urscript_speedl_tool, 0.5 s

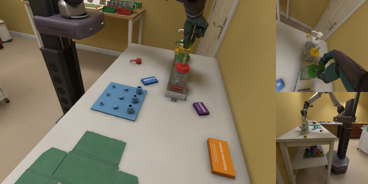R 232 229 639, 0 100 -1, 64 1 76, 25, tips 15 27 124, 24 66 125, 6 66 125, -10 42 57, -22 41 52. Base. Camera 1289, 4 63 78, 100 -7 0

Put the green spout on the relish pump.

speedl(in_tool([0.000, 0.000, -0.043, -0.02, 0.00, 0.00]), a=5)
rq_move(157)
set_thumb([-0.002, -0.039, 0.006])
set_index([0.003, 0.027, 0.003])
set_middle([0.001, 0.027, 0.004])
set_ring([0.000, -0.001, 0.003])
set_little([0.000, -0.002, 0.002])
set_base([0.000, 0.000, 0.000])
